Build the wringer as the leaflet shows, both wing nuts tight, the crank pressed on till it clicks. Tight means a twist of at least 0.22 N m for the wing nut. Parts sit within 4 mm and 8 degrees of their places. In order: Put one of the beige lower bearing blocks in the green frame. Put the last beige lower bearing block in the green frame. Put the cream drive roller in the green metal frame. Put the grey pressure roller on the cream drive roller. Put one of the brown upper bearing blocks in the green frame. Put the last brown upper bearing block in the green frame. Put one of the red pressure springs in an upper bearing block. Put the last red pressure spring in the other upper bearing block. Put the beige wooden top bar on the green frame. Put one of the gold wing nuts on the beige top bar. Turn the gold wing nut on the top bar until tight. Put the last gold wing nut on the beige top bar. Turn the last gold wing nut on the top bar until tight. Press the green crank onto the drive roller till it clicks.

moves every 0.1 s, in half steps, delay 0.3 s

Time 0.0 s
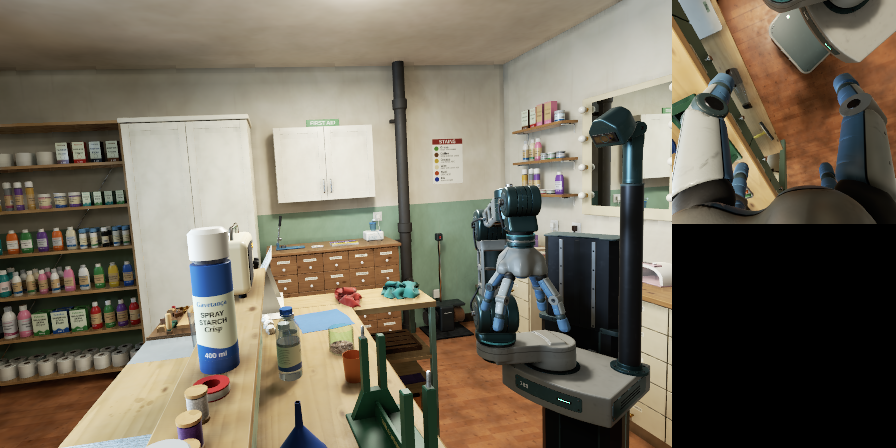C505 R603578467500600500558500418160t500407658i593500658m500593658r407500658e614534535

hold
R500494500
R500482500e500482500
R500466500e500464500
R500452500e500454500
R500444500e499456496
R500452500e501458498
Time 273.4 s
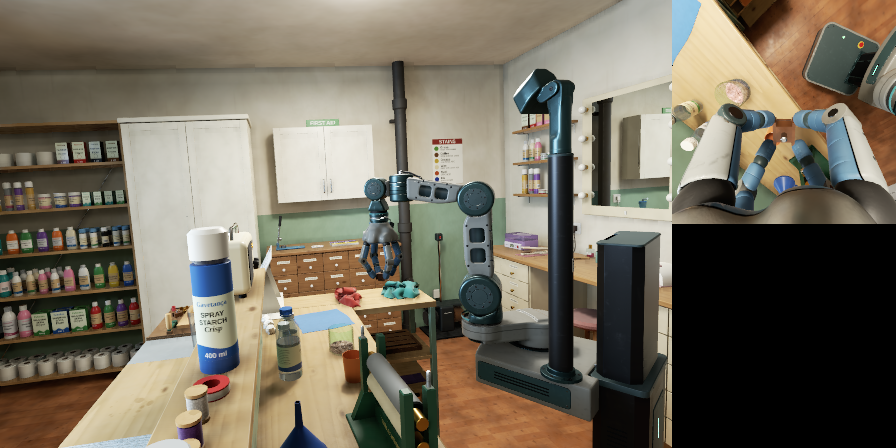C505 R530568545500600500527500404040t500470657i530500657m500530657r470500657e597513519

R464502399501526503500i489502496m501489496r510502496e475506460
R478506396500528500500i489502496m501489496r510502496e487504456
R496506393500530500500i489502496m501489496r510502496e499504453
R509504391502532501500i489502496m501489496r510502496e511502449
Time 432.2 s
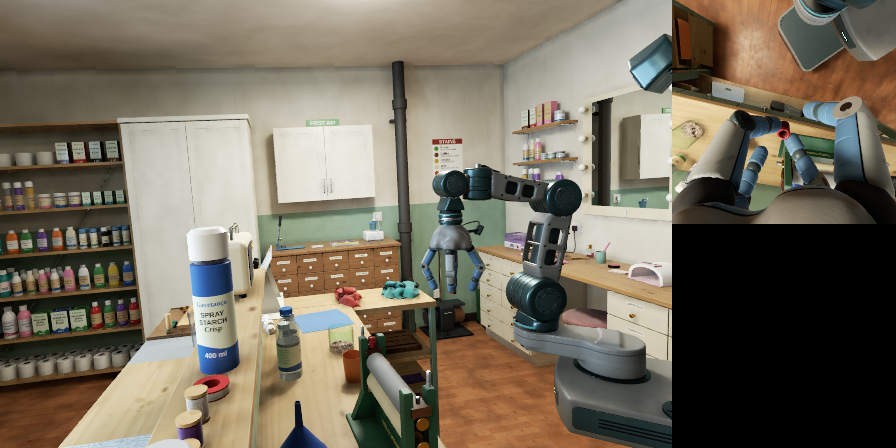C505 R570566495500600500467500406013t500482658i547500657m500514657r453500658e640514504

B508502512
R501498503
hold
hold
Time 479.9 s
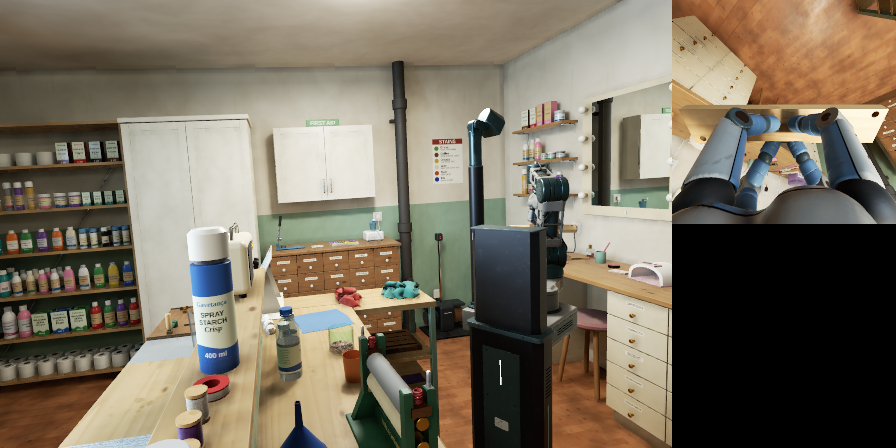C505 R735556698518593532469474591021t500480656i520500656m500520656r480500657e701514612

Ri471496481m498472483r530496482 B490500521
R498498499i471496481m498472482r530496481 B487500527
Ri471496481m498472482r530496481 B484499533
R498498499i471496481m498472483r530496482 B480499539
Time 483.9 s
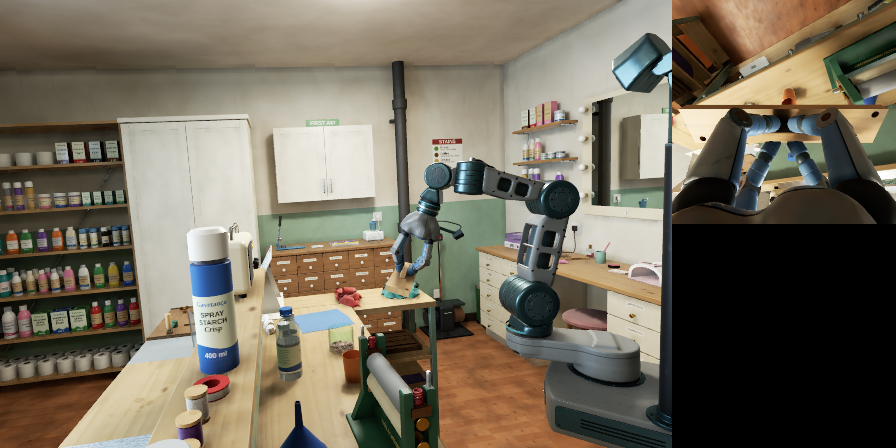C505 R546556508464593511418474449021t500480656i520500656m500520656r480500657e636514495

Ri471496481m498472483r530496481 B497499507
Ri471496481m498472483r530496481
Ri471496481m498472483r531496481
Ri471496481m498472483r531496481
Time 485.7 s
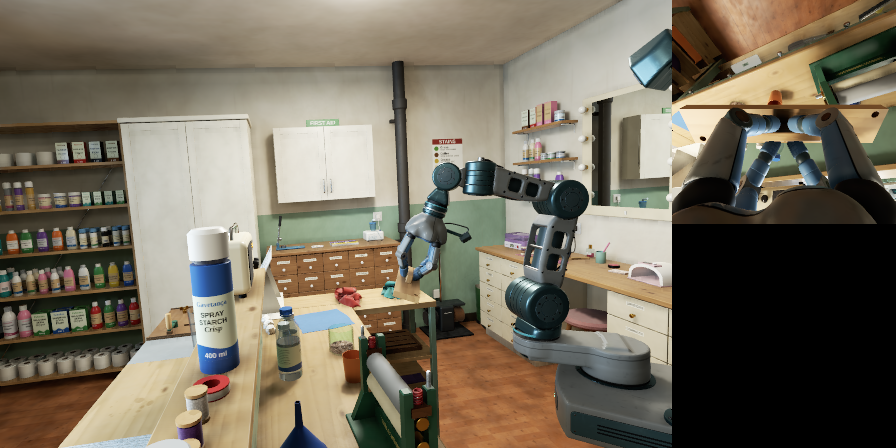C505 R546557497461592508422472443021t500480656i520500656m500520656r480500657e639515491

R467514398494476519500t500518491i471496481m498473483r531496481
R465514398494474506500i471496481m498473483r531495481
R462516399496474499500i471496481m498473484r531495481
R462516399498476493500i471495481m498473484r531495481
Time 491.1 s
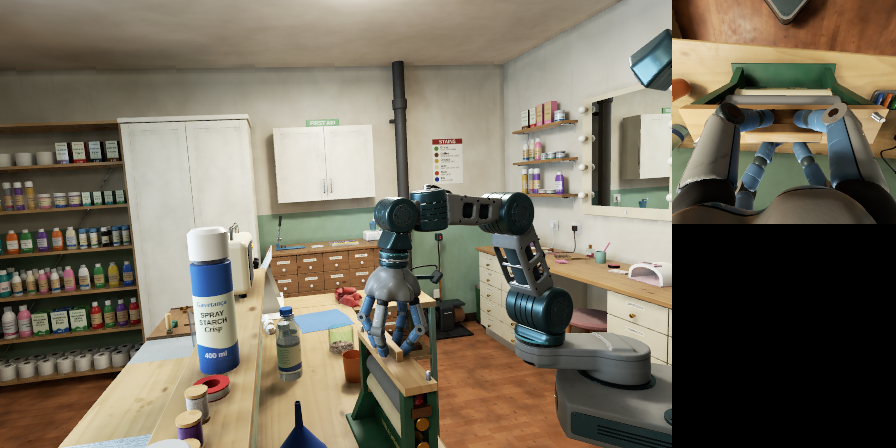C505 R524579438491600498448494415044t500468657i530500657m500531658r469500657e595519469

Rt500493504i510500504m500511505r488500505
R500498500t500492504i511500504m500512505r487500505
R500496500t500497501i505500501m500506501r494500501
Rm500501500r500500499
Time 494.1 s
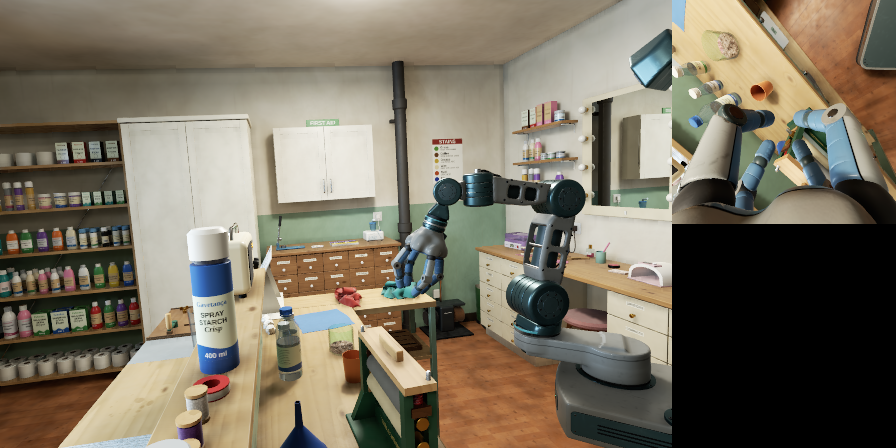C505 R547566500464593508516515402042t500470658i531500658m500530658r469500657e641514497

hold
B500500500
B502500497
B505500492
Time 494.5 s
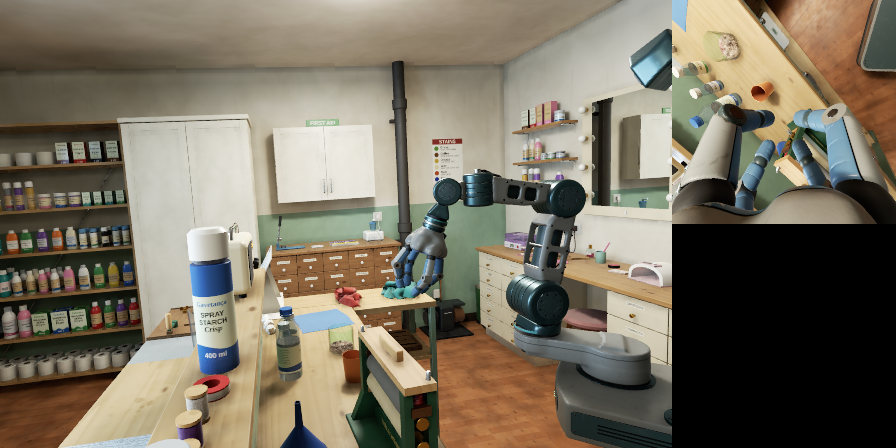C505 R547566501464593509516515402042t500470658i531500658m500530658r469500657e641514497

B509500487
B512500482
R500500500 B515500478
B519500473
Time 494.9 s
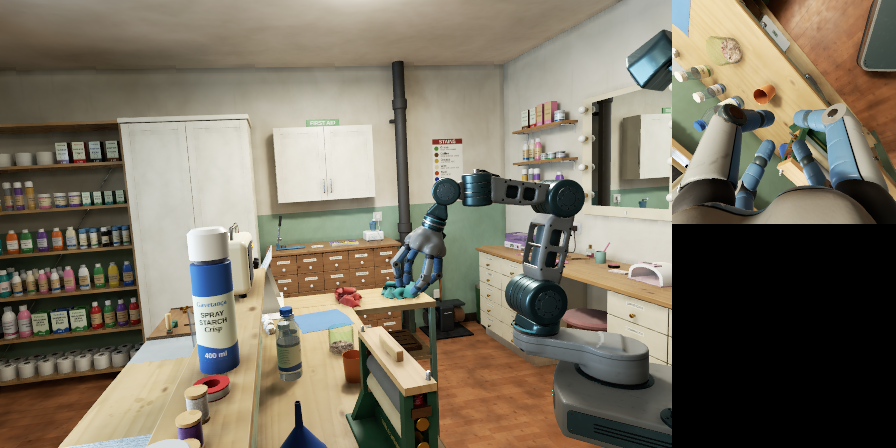C505 R547566504464593510514515402042t500470658i531500658m500530658r469500657e641514498

R501500503 B522500467
B525499462
B528499457
B531499454
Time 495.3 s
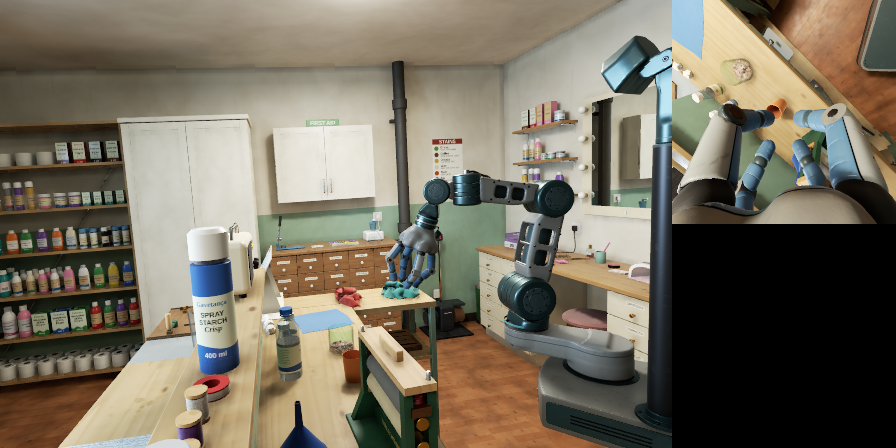C505 R545566520465593513505515401042t500470658i531500658m500530658r469500657e639514505

B534499450
B537499444
B539499439
B540499434
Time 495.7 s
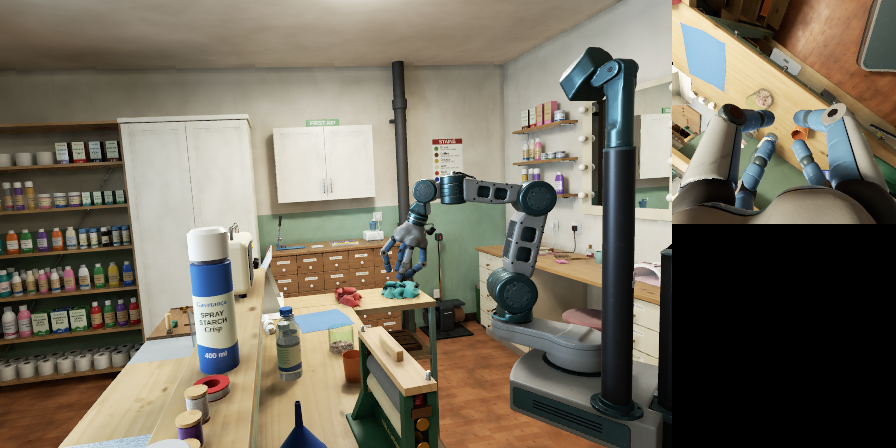C505 R545566548468593518489515402042t500470658i531500658m500530658r469500657e636514517

B542498429
B544498424
R501500503 B546498422
B546497420
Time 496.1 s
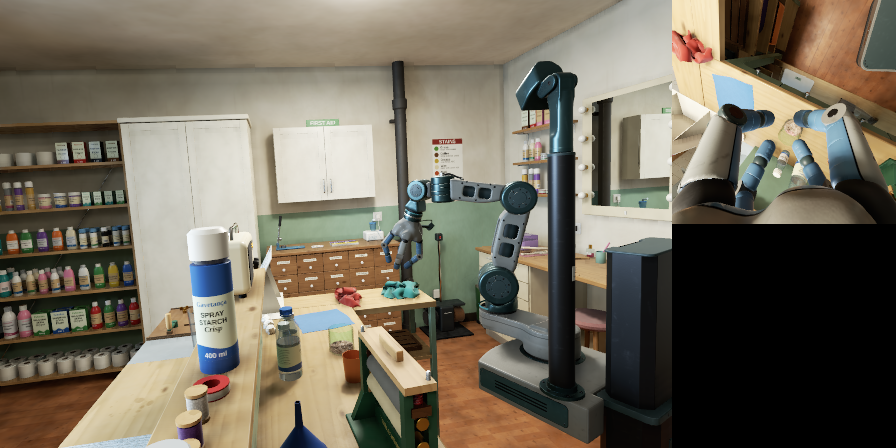C505 R551566583472593524470515406042t500470658i531500658m500530658r469500657e634514535

B547497416
B548497416
R501500503 B549497416
B548496414
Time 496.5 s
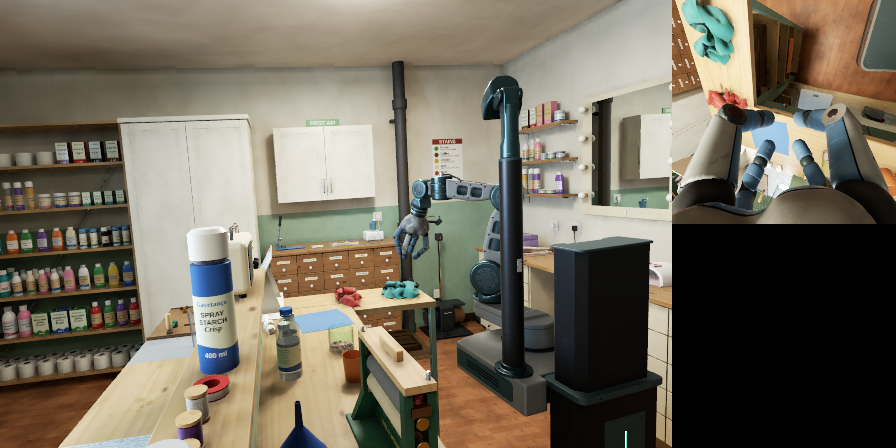C505 R568566623479593530448515416042t500470658i531500658m500530658r469500657e636514555

B548496414
B548496417
B547497420
B546497421
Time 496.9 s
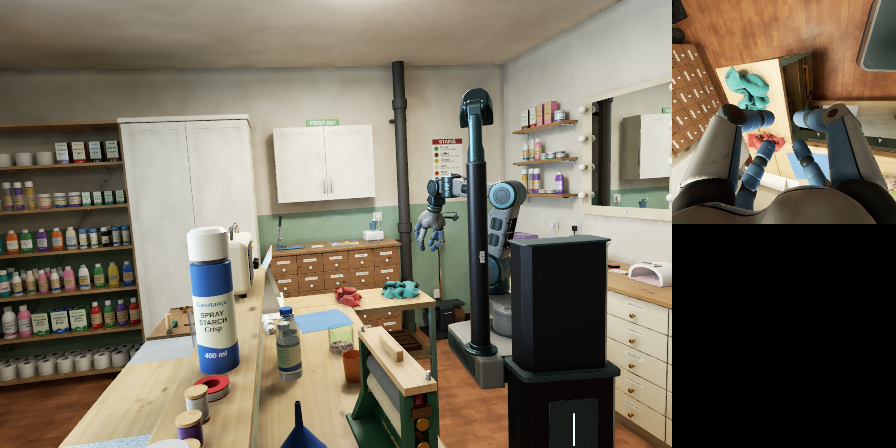C505 R596566659487593535428515432042t500470658i531500658m500530658r469500657e644514576

B545497422
B543497424
B541497428
B539497432
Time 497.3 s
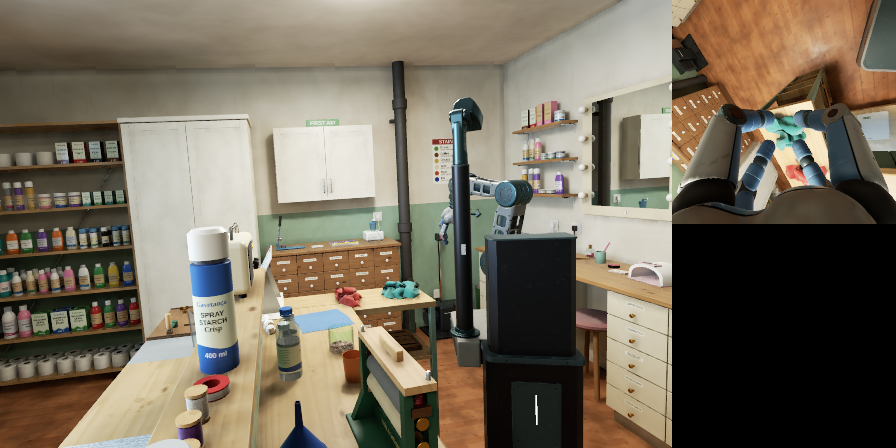C505 R630566685496593537414515452042t500470658i531500658m500530658r469500657e657514594

B537497436
B535497441
R499500497 B532498446
B529498452
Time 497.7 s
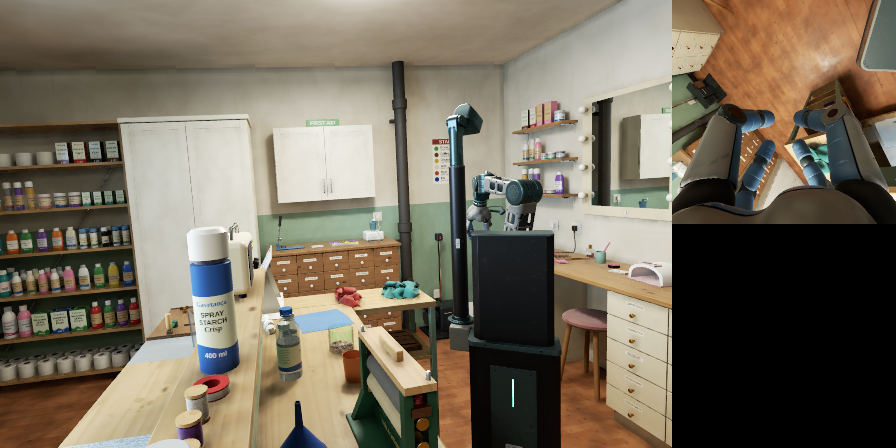C505 R665566701504593537405515472042t500470658i531500658m500530658r469500657e672514606

B526498457
B523498462
B519498468
R498498499 B516499474
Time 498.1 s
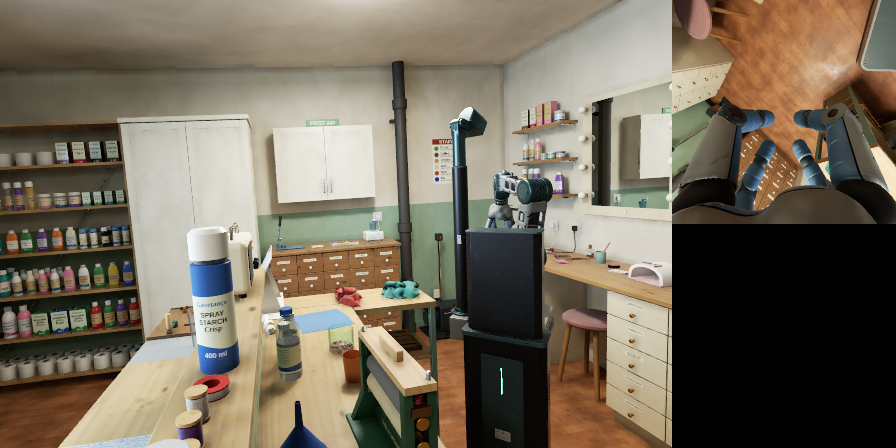C505 R694566707510593536402515488042t500470658i531500658m500530658r469500657e685514613

B512499480
R497500501 B509499486
B505499490
hold
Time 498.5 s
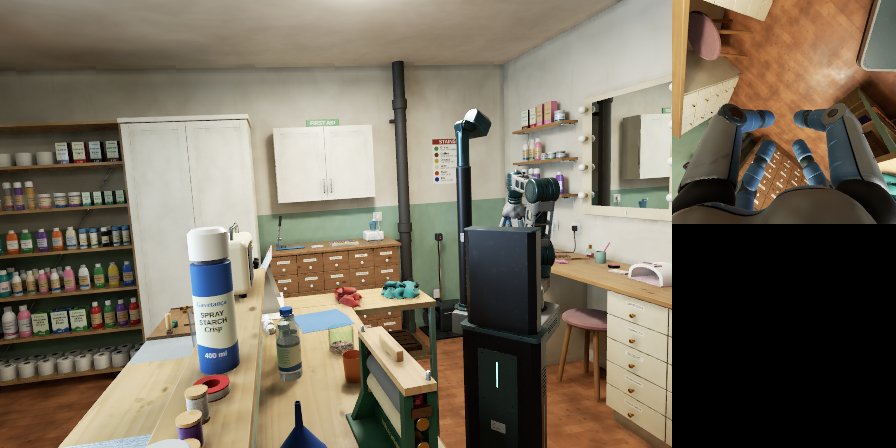C505 R710566709513593534401515497042t500470658i531500658m500530658r469500657e694514616

hold
hold
hold
hold
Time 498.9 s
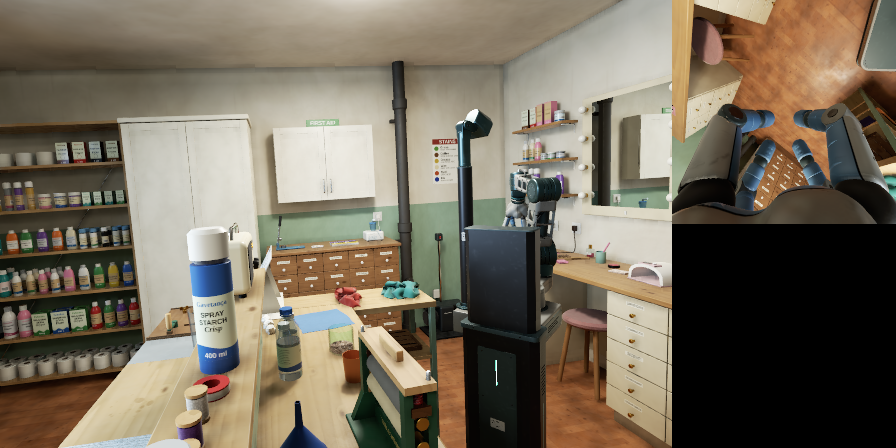C505 R714566710514593534401515499042t500470658i531500658m500530658r469500657e696514617

hold
hold
B500500500
B501500501
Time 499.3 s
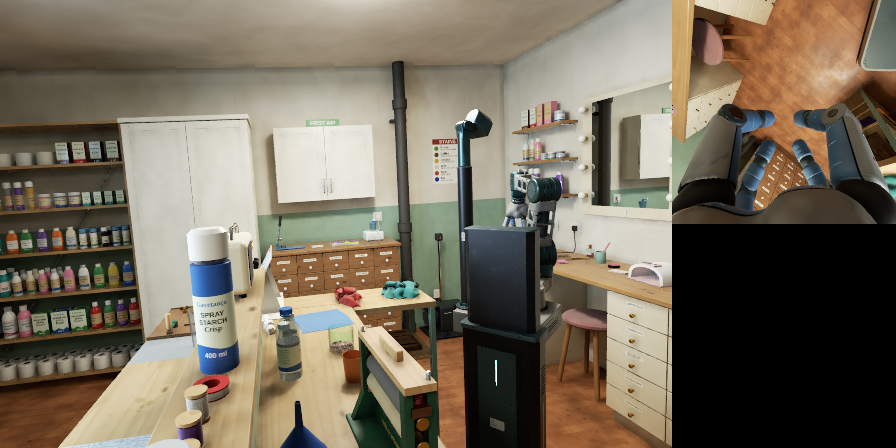C505 R714566710514593534401515499042t500470658i531500658m500530658r469500657e696514617

B503500503
B507500507
B511500511
B514500516
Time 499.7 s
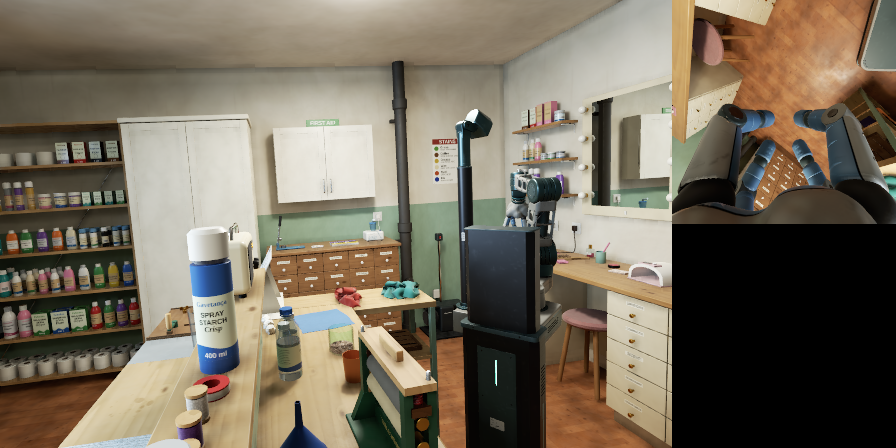C505 R714566710514593534401515500042t500470658i531500658m500530658r469500657e696514617

B517500520
B520501522
B524501526
R499500502 B527501529
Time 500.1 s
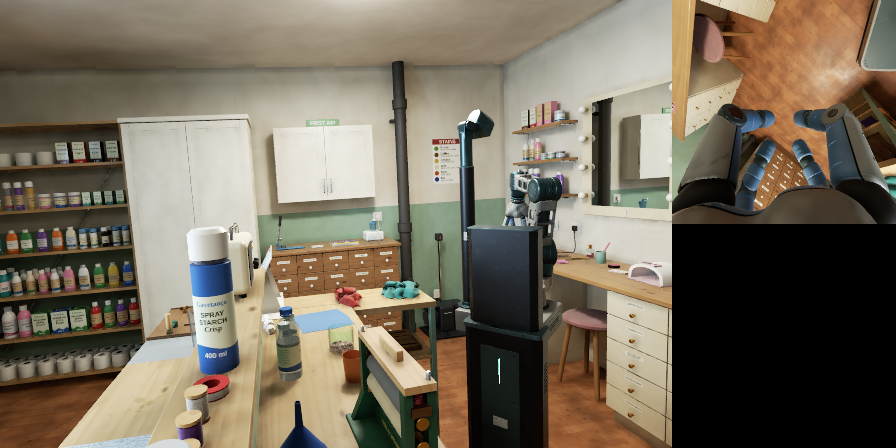C505 R715566715513593534401515497042t500470658i531500658m500530658r469500657e699514621

B530501532
B533502536
B537502539
B540503539
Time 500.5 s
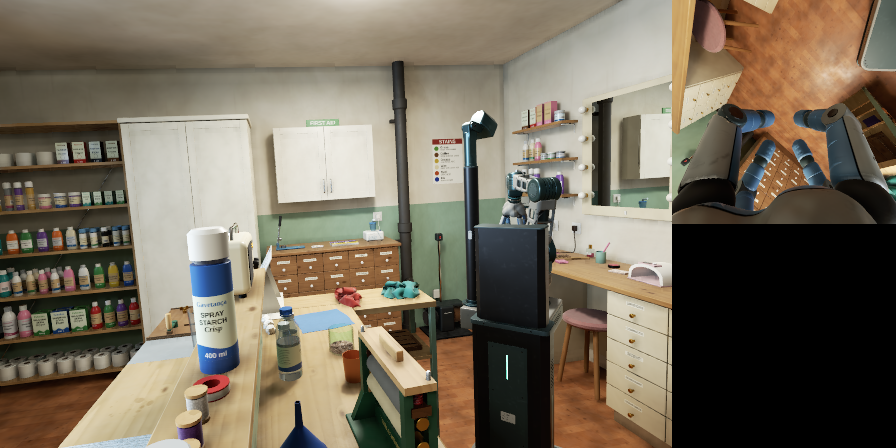C505 R715566726511593535402515491042t500470658i531500658m500530658r469500657e703514631

B543503540
B545503542
B548503542
B551504544
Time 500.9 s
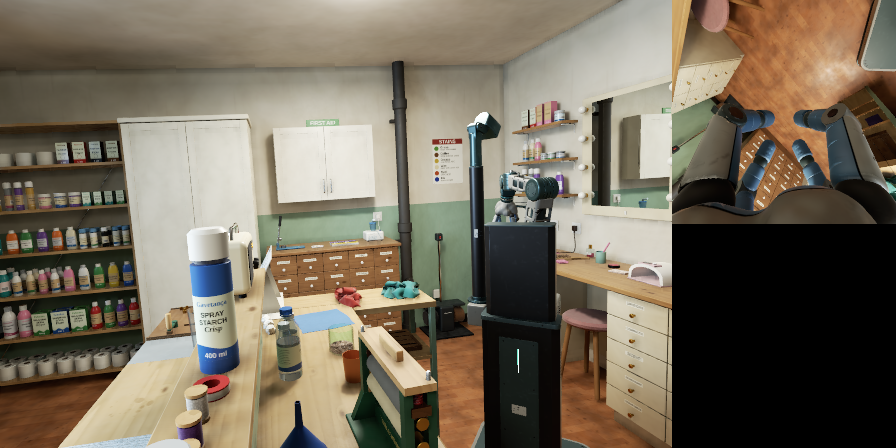C505 R711566743508593536403515481042t500470658i531500658m500530658r469500657e710514647

B554504545
B556504545
B558504546
B560504548
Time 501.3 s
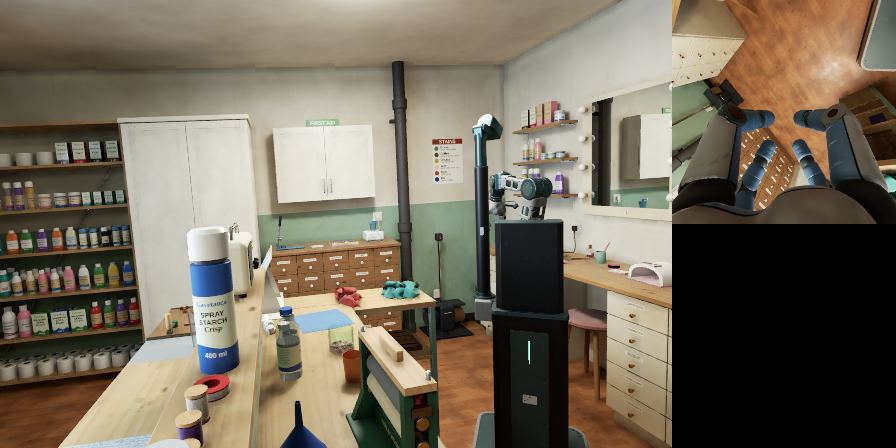C505 R704566765503593537406515468042t500470658i531500658m500530658r469500657e715514669

R498500499 B562504549
B564504551
B566504553
B567504554
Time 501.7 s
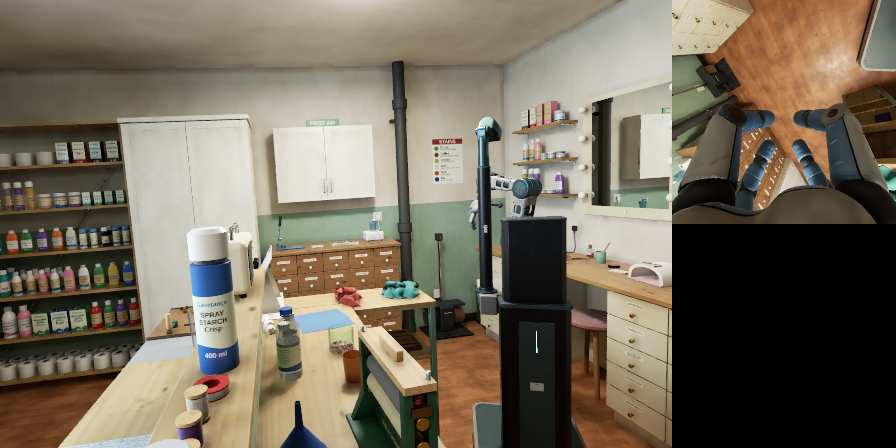C505 R693566790497593537412515455042t500470658i531500658m500530658r469500657e718514696

B569505556
B570505558
B571505557
B572505557
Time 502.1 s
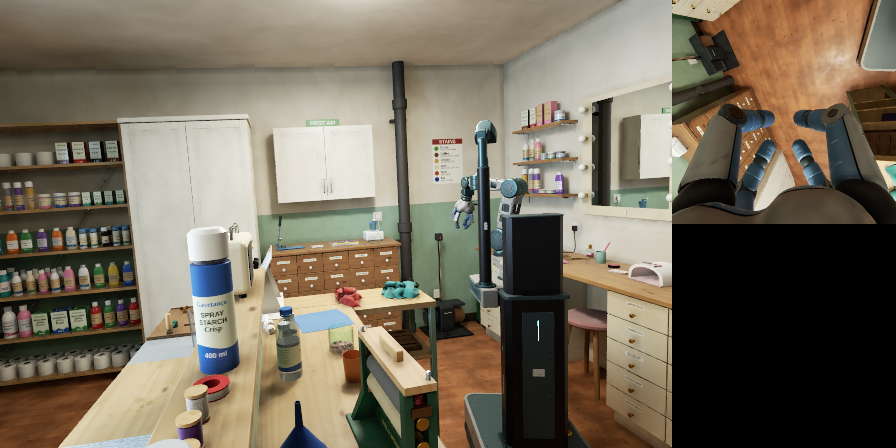C505 R676566816491593536421515440042t500470658i531500658m500530658r469500657e718514727

B574505559
B574505559
B575505559
R498500499 B575505560
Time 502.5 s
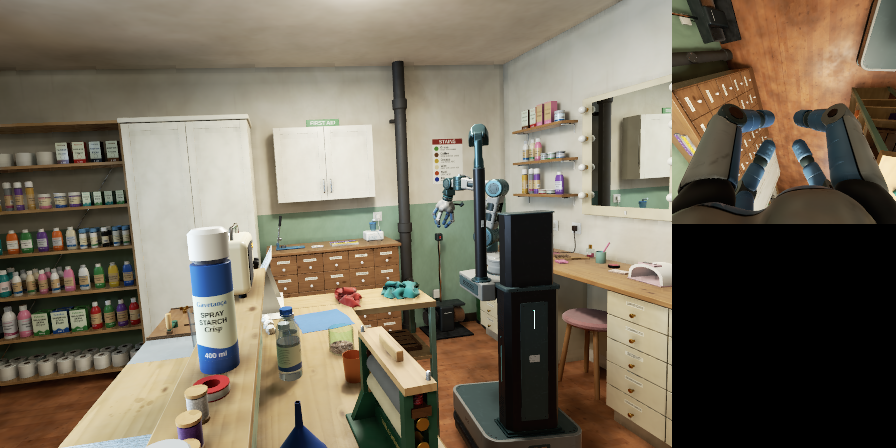C505 R653566840484593533434515427042t500470658i531500658m500530658r469500657e710514760

B575505560
B576504559
B576504559
B575504560
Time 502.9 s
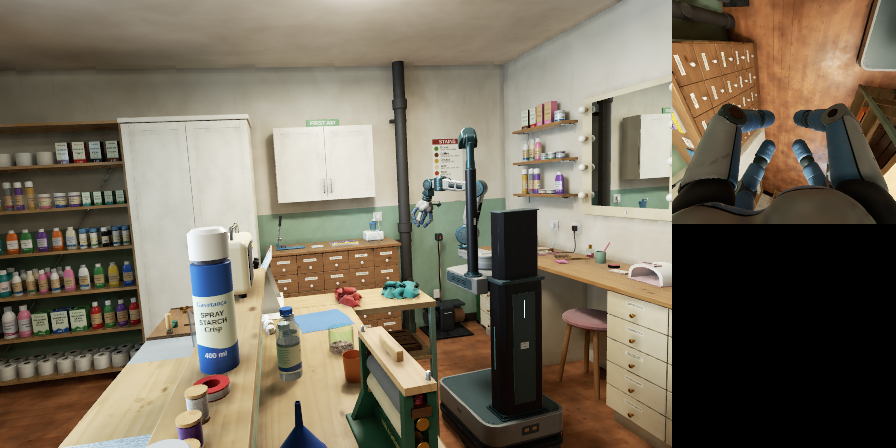C505 R624566861478593530449515415042t500470658i531500658m500530658r469500657e696514794

B575504561
B575504560
B574504560
B573504559
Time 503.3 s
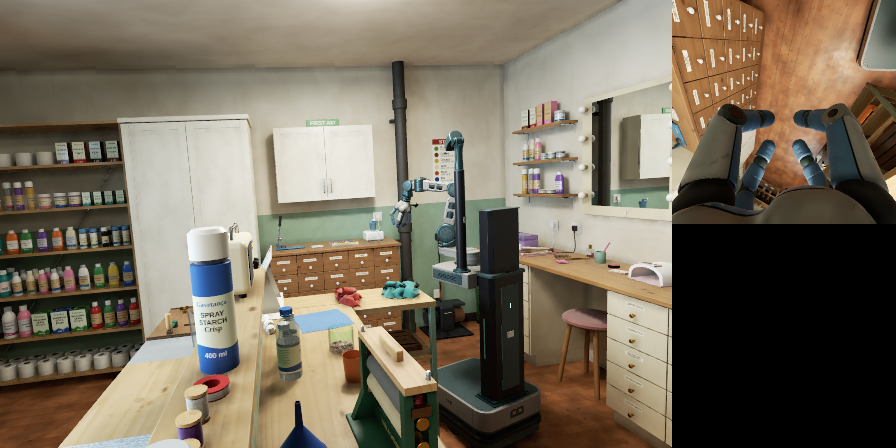C505 R592566876473593525466515407042t500470658i531500658m500530658r469500657e676514824

B573504559
B572504559
B570504557
B569504556
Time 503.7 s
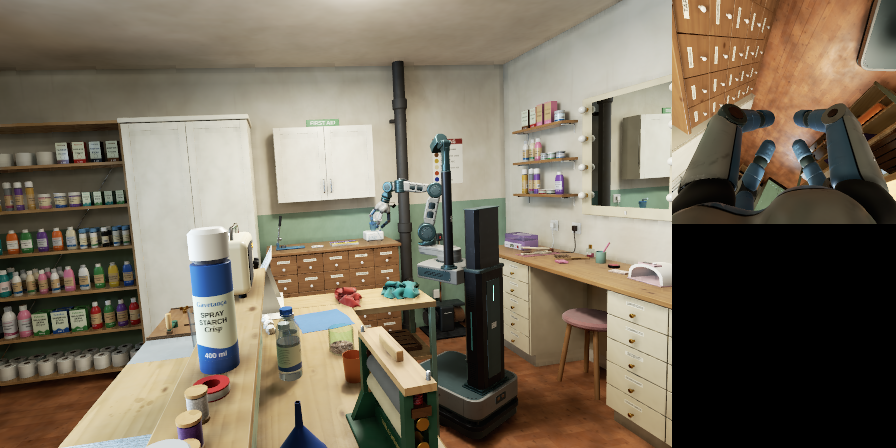C505 R559566884469593519485515402042t500470658i531500658m500530658r469500657e651514849

B568503555
B566503553
B564503553
B563503552
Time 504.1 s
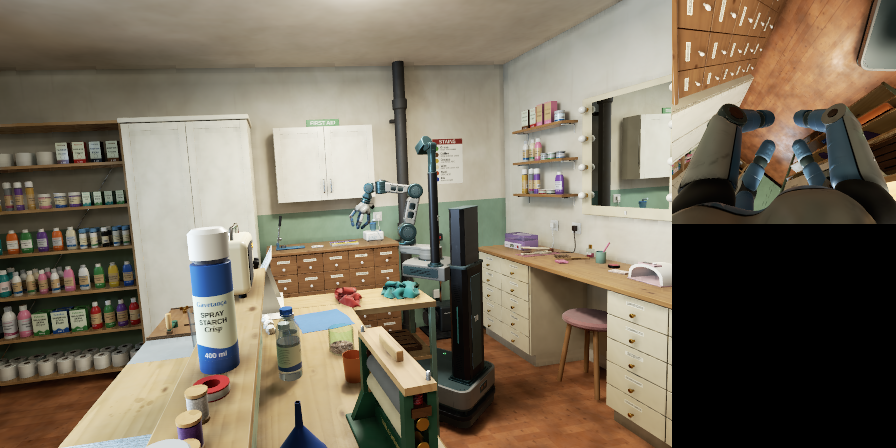C505 R526566885466593513503515401042t500470658i531500658m500530658r469500657e622514868

B561503549
B558503547
B556502546
B554502543
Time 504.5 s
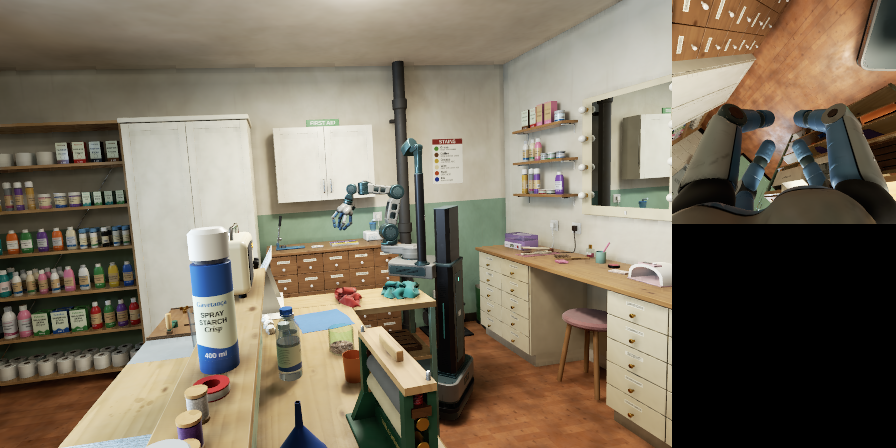C505 R496566882464593508519515403042t500470658i531500658m500530658r469500657e594514880

B551502542
B549502541
B546502538
B543502535
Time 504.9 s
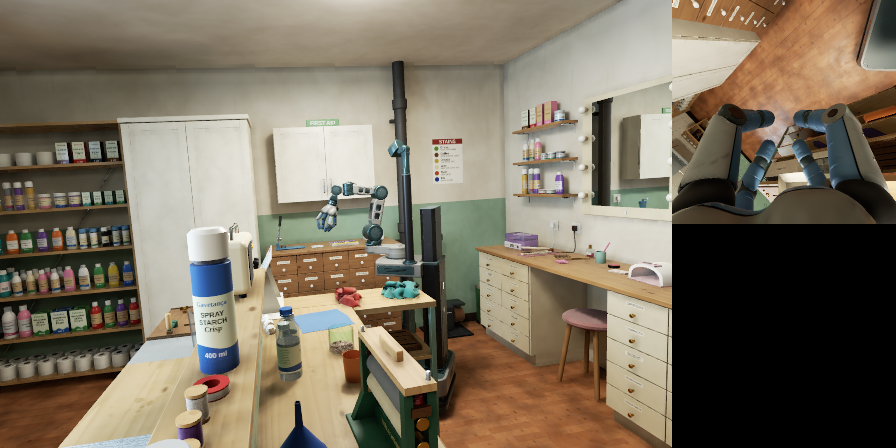C505 R472566875463593502532515407042t500470658i531500658m500530658r469500657e568514887

R502500501 B541501532
B538501529
R499500502 B534501528
B531501526
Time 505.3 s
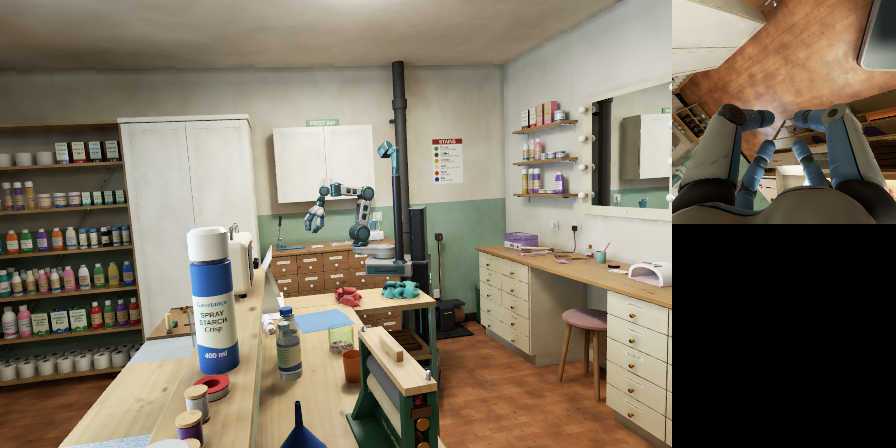C505 R452566866463593498543515411042t500470658i531500658m500530658r469500657e546514890

B529501523
B525501520
B522501516
R504498501 B519500513
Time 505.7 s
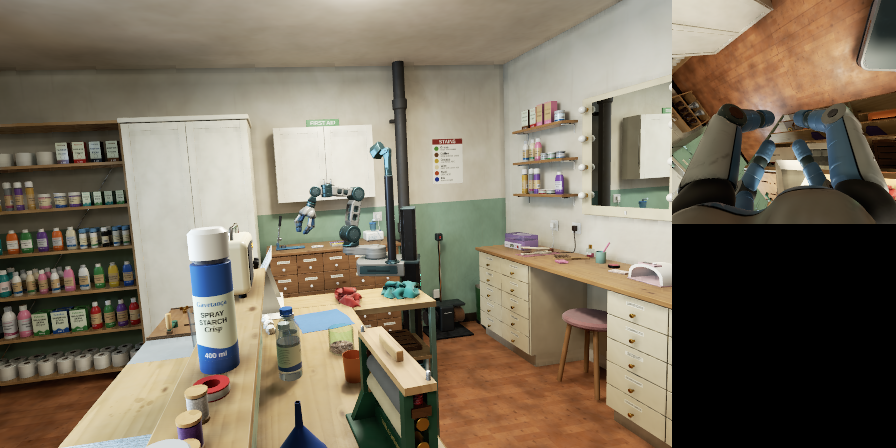C505 R439566859463593495551515415042t500470658i531500658m500530658r469500657e529514890

B515500511
R499500502 B511500510
B508500509
B505500507
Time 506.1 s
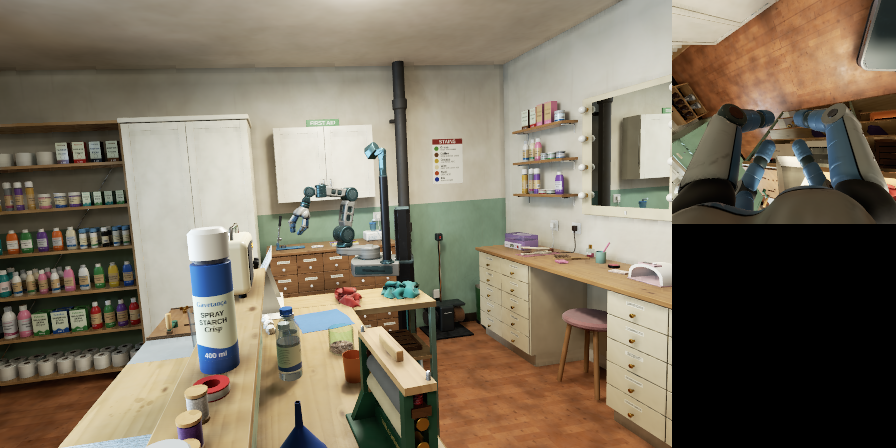C505 R430566854464593493555515418042t500470658i531500658m500530658r469500657e518514890

hold
hold
B500500500
B502500501
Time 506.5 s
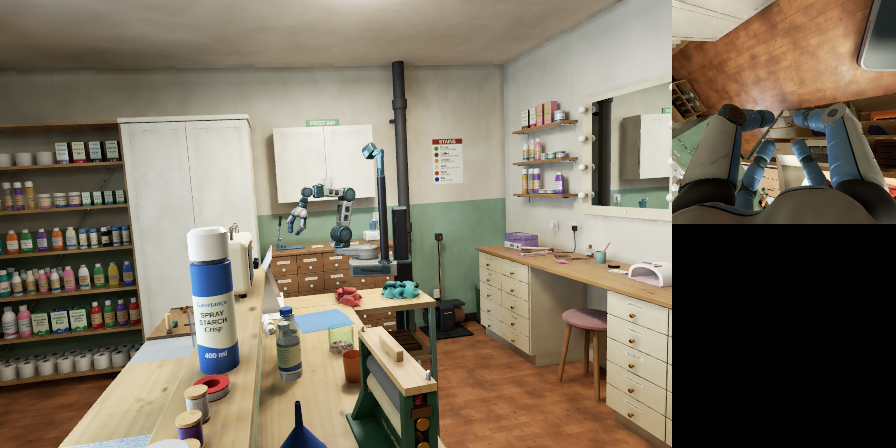C505 R427566852464593492556515419042t500470658i531500658m500530658r469500657e514514890

B507500504
B514500510
B522500514
B529500517
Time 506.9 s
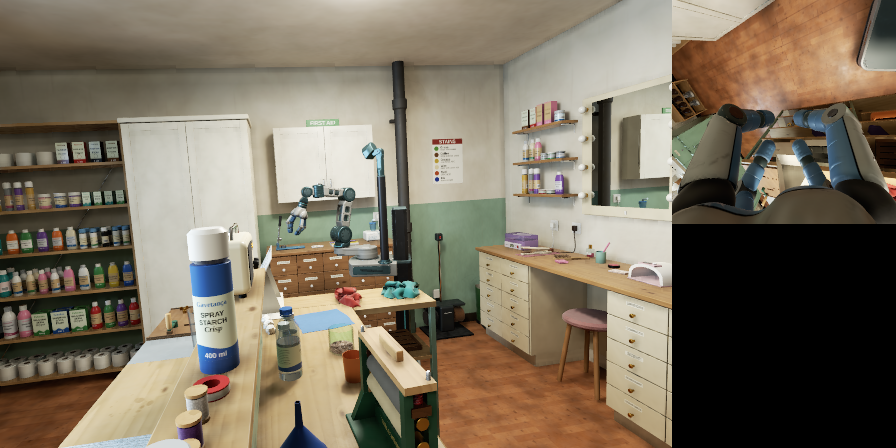C505 R427566852464593492557515419042t500470658i531500658m500530658r469500657e514514890

B536500520
B542501525
B547501530
R499500497 B553501534
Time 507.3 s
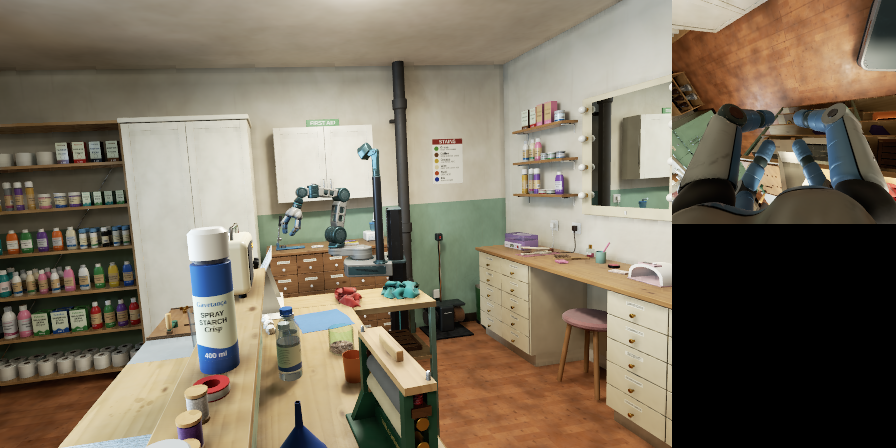C505 R418566847464593490561515422042t500470658i531500658m500530658r469500657e504514889

B558502537
B562502541
B565502542
B567503544
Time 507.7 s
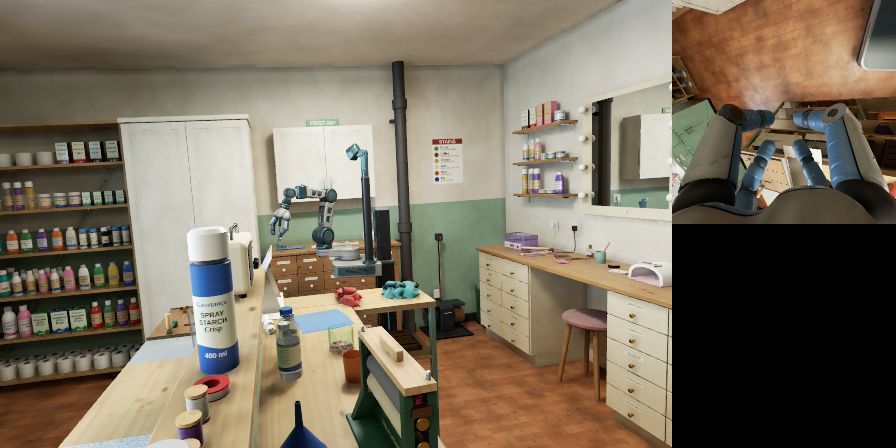C505 R400566836465593487568515428042t500470658i531500658m500530658r469500657e483514886

B570503546
B571503545
B572503545
B571503547
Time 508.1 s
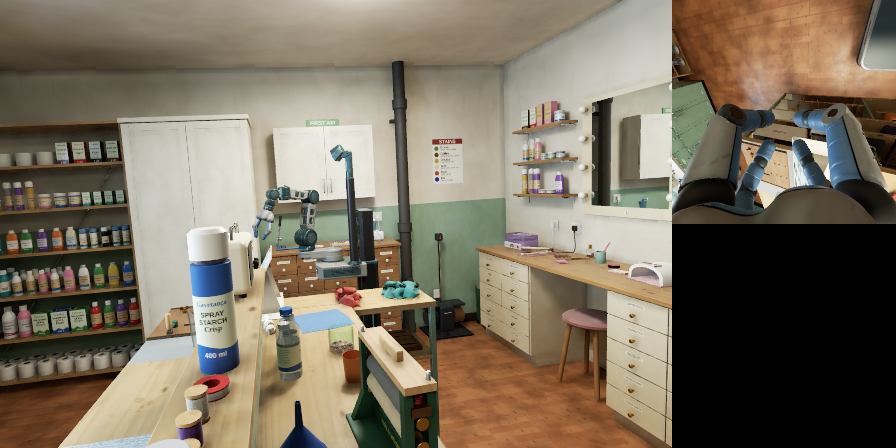C505 R378566817467593482577515438042t500470658i531500658m500530658r469500657e454514879

B570503546
B569503544
B566503542
B563503540
